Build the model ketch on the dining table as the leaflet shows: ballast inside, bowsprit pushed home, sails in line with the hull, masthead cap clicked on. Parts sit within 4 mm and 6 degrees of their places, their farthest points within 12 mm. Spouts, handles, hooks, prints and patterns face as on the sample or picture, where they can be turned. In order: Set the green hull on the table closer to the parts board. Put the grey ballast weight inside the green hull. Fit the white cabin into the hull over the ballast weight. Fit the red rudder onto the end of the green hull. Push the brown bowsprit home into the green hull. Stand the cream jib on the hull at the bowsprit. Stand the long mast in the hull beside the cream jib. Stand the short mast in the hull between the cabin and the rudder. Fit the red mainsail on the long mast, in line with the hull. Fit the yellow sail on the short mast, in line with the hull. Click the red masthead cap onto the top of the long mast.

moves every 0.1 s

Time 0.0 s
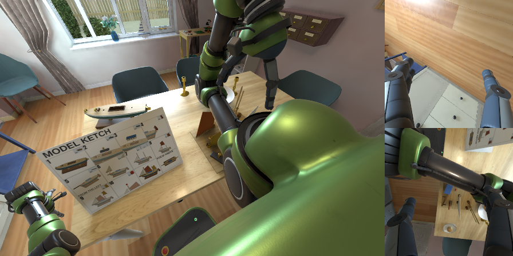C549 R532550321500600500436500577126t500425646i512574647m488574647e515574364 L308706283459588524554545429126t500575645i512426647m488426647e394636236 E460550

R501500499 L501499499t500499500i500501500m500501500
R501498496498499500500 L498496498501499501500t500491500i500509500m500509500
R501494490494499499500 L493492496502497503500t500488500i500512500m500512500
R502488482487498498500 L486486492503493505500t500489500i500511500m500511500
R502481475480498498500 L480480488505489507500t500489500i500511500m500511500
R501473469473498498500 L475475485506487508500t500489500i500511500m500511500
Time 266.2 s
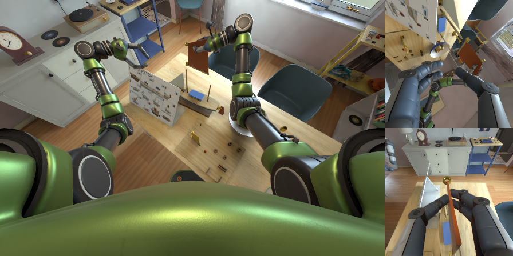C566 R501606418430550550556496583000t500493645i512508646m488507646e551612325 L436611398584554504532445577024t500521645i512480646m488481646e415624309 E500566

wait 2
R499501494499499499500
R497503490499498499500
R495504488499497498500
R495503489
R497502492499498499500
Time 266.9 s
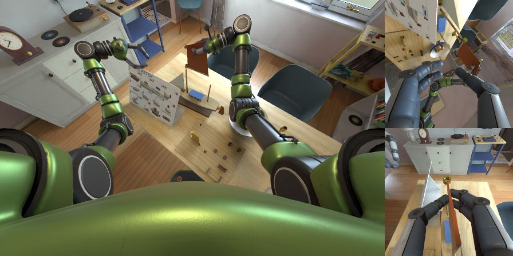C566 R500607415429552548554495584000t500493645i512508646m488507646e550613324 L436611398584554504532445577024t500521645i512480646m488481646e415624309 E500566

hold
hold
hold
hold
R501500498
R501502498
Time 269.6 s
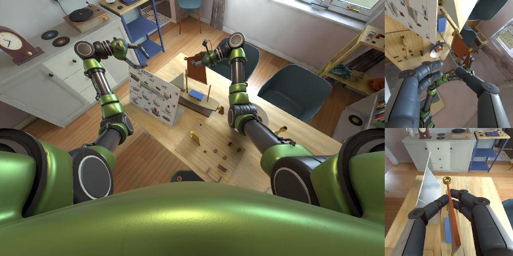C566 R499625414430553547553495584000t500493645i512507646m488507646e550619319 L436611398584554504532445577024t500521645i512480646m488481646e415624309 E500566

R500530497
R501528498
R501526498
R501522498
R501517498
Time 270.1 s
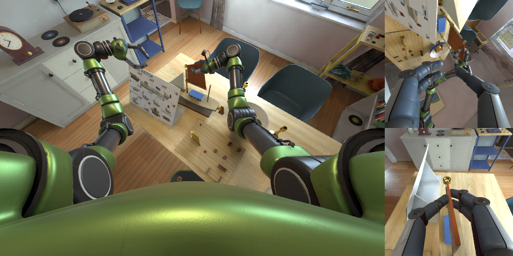C566 R499637414430553547553495584000t500493645i512507646m488507646e550621316 L436611398584554504532445577024t500521645i512480646m488481646e415624309 E500566

R500511498
R500506498
hold
R501500498
hold
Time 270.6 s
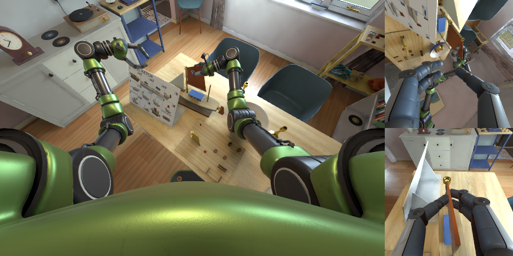C566 R499640414430553548553495584000t500493645i512507646m488507646e550622316 L436611398584554504532445577024t500521645i512480646m488481646e415624309 E500566

hold
R501499499
R502500499
R502501499500500501500
R502502499
R502504499
R502505499
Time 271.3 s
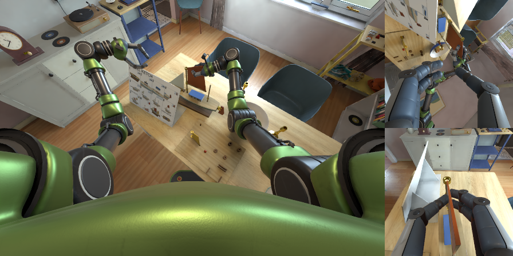C566 R499641414429552548553495584000t500493645i512507646m488507646e550622316 L436611398584554504532445577024t500521645i512480646m488481646e415624309 E500566

R501506499
R501506498
R501506498
R501505498
R501505498
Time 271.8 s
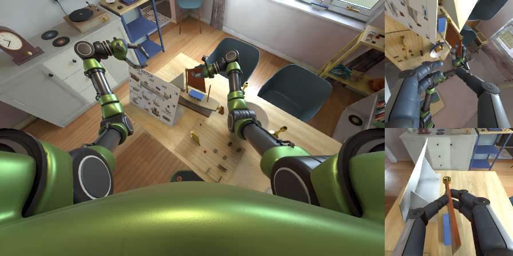C566 R499644414429552548553496584000t500493645i512507646m488507646e550622315 L436611398584554504532445577024t500521645i512480646m488481646e415624309 E500566

hold
hold
R501500499
hold
hold
hold
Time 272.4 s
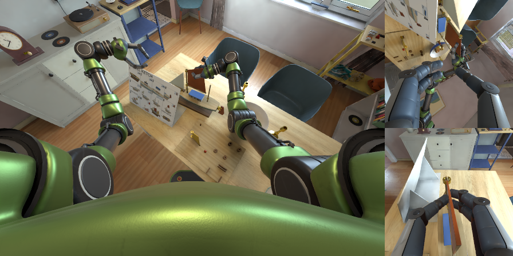C566 R499645414429552548553496584000t500493645i512507646m488507646e550622315 L436611398584554504532445577024t500521645i512480646m488481646e415624309 E500566

R500503498
R500508498
R501514498500500501500
R501517498
R501518498
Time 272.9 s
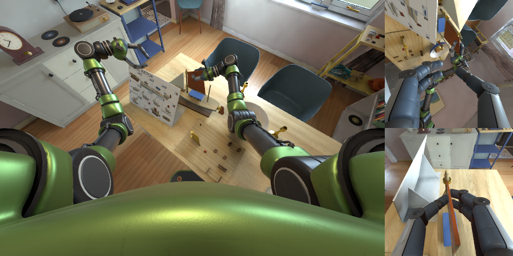C566 R499650414429552547553496584000t500493645i512507646m488507646e550623315 L436611398584554504532445577024t500521645i512480646m488481646e415624309 E500566

R501517498
R501514498
R501511498
hold
hold
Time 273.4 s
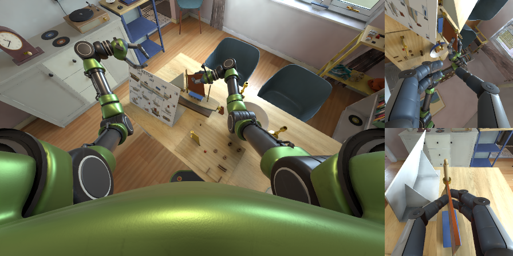C566 R499655413429552547553496584000t500493645i512507646m488507646e550623315 L436611398584554504532445577024t500521645i512480646m488481646e415624309 E500566

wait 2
R500500499t500511495i500490495m500488494
Rt500499500i500499500m500499500
Rt500499500i500501500m500501500
Rt500498500i500503500m500503500
Rt500497500i500504500m500504500
Rt500492500i500508500m500508500
Rt500491500
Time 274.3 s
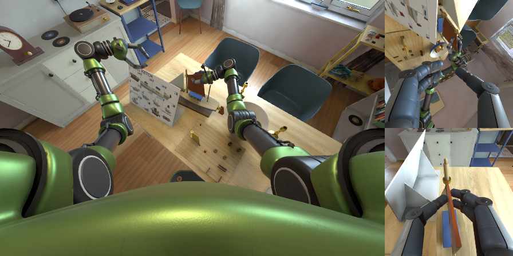C566 R499655414429552547553496584006t500488645i512512646m488511646e550623315 L436611399584554504532445577024t500521645i512480646m488481646e415624309 E500566

Rt500494500i500504500
R501498498
hold
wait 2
R507495495501500502500
R514490491502500504500
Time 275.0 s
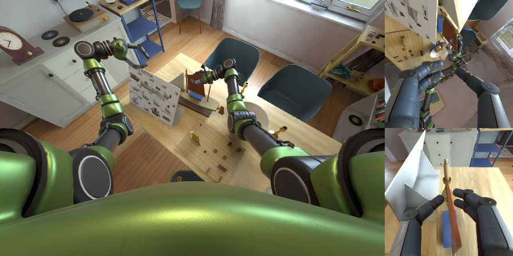C566 R500655413429551548553496584017t500482645i512516646m488517646e550623315 L436611398584554504532445577024t500521645i512480646m488481646e415624309 E500566

R525484486503500506500
R532479482505500508500
R537476479505500509500
R539475477506500510500t500499500i500501500m500501500
R538475477507500509500
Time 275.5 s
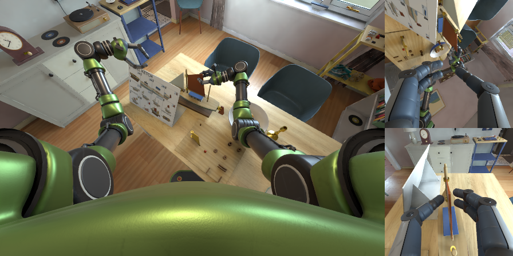C566 R512647407424541551554497584017t500482646i512516646m488517646e556630307 L436611398584554504532445577024t500521645i512480646m488481646e415624309 E500566

R534477477509499506500
R522484477513498500500
R509492477519497494500
R498500477523496489500
R492504477525494487500
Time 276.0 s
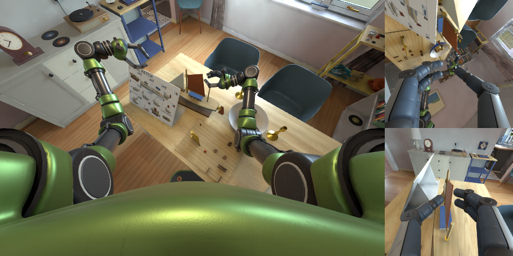C566 R519641398423531556552479583019t500481646i512517646m488517646e558636297 L436611399584554504532445577024t500521645i512480646m488481646e415624309 E500566

R490508476524493485500
R489510475524492484500
R489512473523491483500
R489514472522490482500
R489515471521489481500
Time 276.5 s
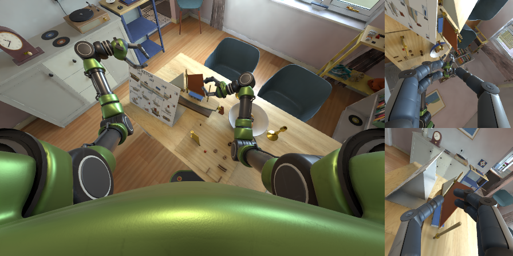C566 R515645388423529557533442574019t500481646i512517646m488517646e555642286 L436611399584554504532445577024t500521645i512480646m488481646e415624309 E500566

R489516471520488481500
R490516471519487481500
R490516471518486480500
R491517470517486479500
R492517470516485479500
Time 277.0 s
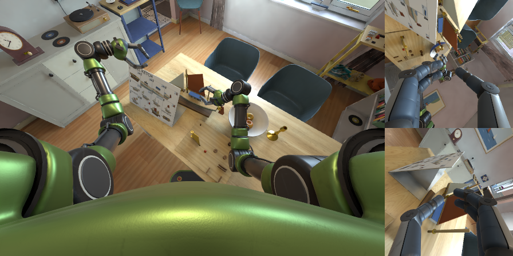C566 R511653377423536552501419558019t500481646i512517646m488517646e552646276 L436611399584554504532445577024t500521645i512480646m488481646e415624309 E500566

R492516469515485479500
R493515469514484479500
R493515469513483479500
R494515470512483479500
R495514470511483478500
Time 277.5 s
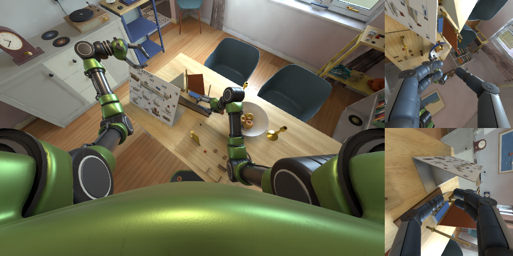C566 R507660364425550543465414537019t500481646i512517646m488517646e550648267 L436611399584554504532445577024t500521645i512480646m488481646e415624309 E500566

R495514470511482478500
R496513470510482478500
R496513469509482478500
R497512469509481478500
R498511470508481478500
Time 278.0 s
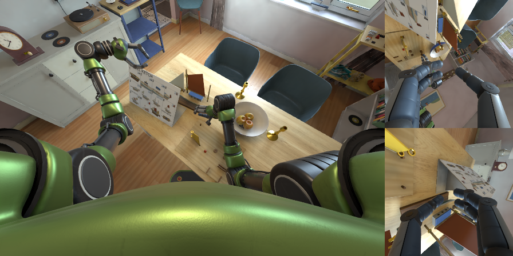C566 R505666352433567533433427513019t500481646i512517646m488517646e549650258 L436611399584554504532445577024t500521645i512480646m488481646e415624309 E500566

R498511470508481478500
R499510471508481478500
R499510471507480479500
R499510471507480479500
R499510472507480479500
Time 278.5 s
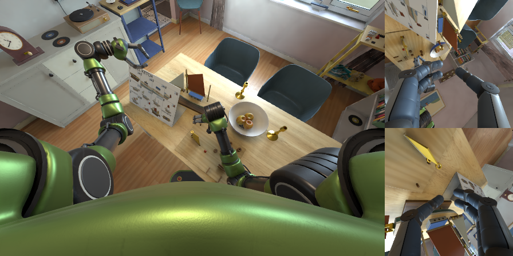C566 R505671340449582524414451484019t500481646i512517646m488517646e551650251 L436611399584554504532445577024t500521645i512480646m488481646e415624310 E500566

R500510472507480479500
R500509474506480479500
R500510474506480479500
R500510476505480480500
R500510478505480481500
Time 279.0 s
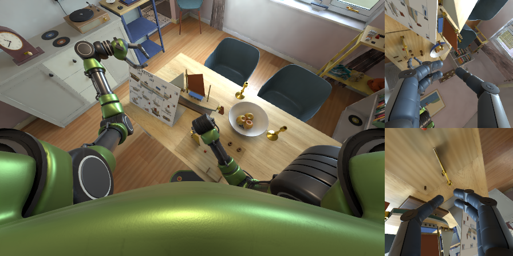C566 R505675330469593520412480456019t500481646i512517646m488517646e554650245 L436611399584554504532445577024t500521645i512480646m488481646e415624310 E500566

R501510482504483484500
R501509485504485486500
R500509490503489490500
R500509493502492493500
hold
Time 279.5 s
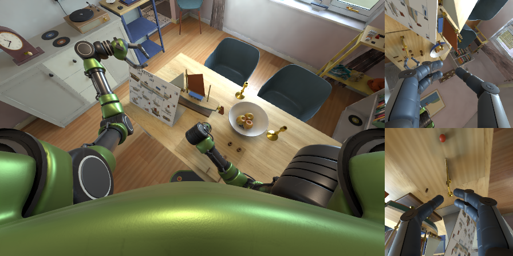C566 R505679325483596520421499439019t500481646i512517646m488517646e558650242 L436611399584554504532445577024t500521645i512480646m488481646e415624310 E500566

R500503498
hold
hold
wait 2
R500505500
R500510501
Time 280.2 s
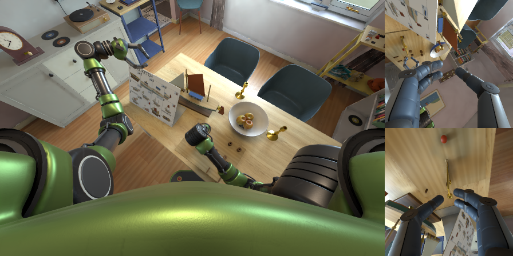C566 R505681324484597520422500438019t500481646i512517646m488517646e558650242 L436611399584554504532445577024t500521645i512480646m488481646e415624310 E500566

R499518503500499500500
R497523504
R496528505
R495530505
R496531505
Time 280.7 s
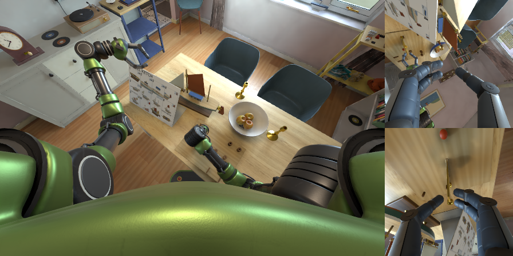C566 R503690326484597520422500437019t500481646i512517646m488517646e558650242 L436611399584554504532445577024t500521645i512480646m488481646e415624310 E500566

R496530505
R496527505
R497523504
R498518503
R499513502
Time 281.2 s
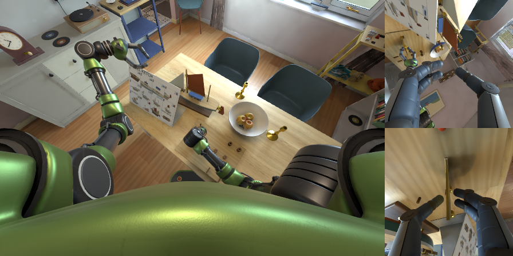C566 R502701329484597520422500437019t500481646i512517646m488517646e557650244 L436611399584554504532445577024t500521645i512480646m488481646e415624310 E500566

R499508501
hold
hold
Rt500504500i500497500m500496500
Rt500505500i500496500m500495500
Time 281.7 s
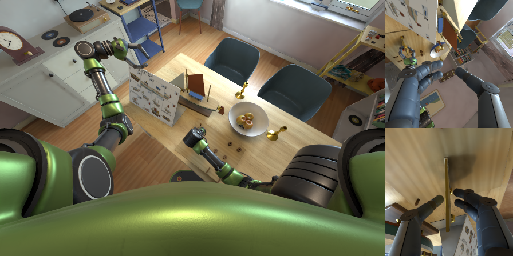C566 R501703329484597520422500437018t500482646i512517646m488517646e556650244 L436611399584554504532445577024t500521645i512480646m488481646e415624310 E500566

Rt500505500
Rt500505500i500496500m500495500
Rt500505500i500496500m500495500
Rt500505500i500496500m500495500
Rt500505500i500496500m500495500
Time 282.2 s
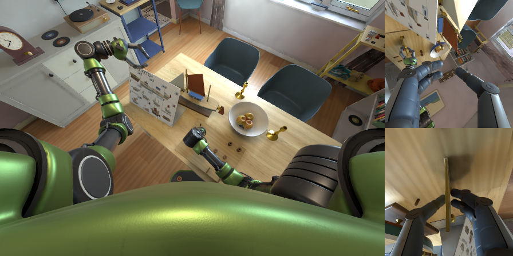C566 R501703329484597520422500437003t500490646i512511646m488510647e556650244 L436611399584554504532445577024t500521645i512480646m488481646e415624310 E500566

Rt500505500i500496500m500495500
Rt500500499i500496501m500499500
Rt500502499i500499500m500498499
R501500499t500510495i500494497m500492496
Rt500519490i500488493m500486493
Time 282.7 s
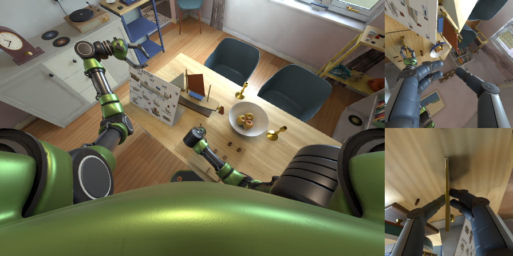C566 R501703329484597520422500437000t500491646i512508647m488508647e556650244 L436611399584554504532445577024t500521645i512480646m488481646e415624310 E500566

Rt500524486i500484491m500482491
Rt500522487
Rt500521488i500484492
Rm500482491
hold
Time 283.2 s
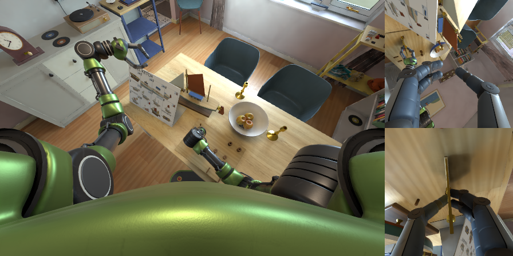C566 R501703329484597520422500437000t500493644i512508646m488507646e556650244 L436611399584554504532445577024t500521645i512480646m488481646e415624310 E500566

hold
R501493499
R501486499
R501479499
R501475499
R501469502
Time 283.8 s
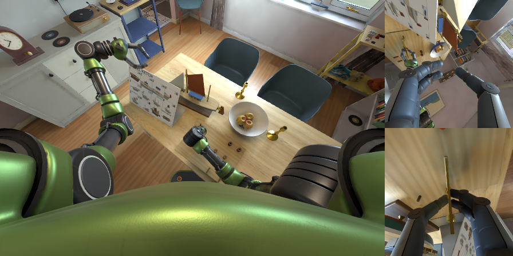C566 R501698329484597520423500437000t500493644i512508646m488507646e556650244 L436611399584554504532445577024t500521645i512480646m488481646e415624310 E500566

R502464506
R505457516499498500500
R509452526498497501500
R513448535497495501500
R516448542497494501500
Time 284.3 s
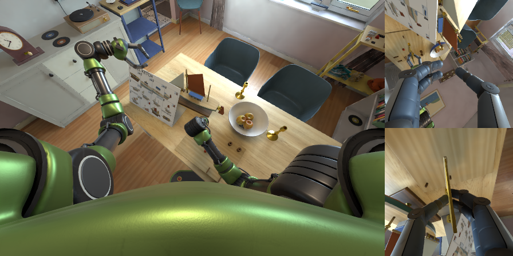C566 R503681336482597518424498435000t500493644i512508646m488507646e551650249 L436611399584554504532445577024t500521645i512480646m488481646e415624310 E500566

R519449546498494501500
R521450548498493501500
R522452548498492501500
R523453549498491501500
R524454549499491501500
